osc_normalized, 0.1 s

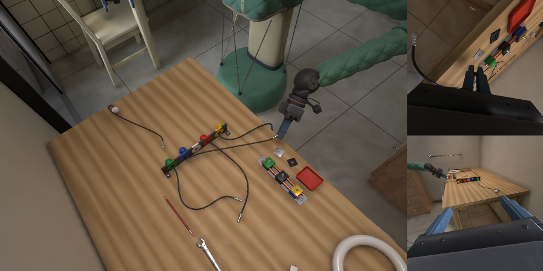R 681 -246 948, 35 92 -16, 93 -32 18, 110. L 611 665 794, 72 18 -67, 52 50 69, 8. Camera 1079 893 1642, -27 -43 -86, -74 66 -10

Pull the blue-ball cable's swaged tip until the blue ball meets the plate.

[0.000, 0.000, 0.000, 0.000, 0.000, 0.000, -1.00, 0.014, -0.008, -0.018, 0.000, 0.000, 0.000, 1.00]
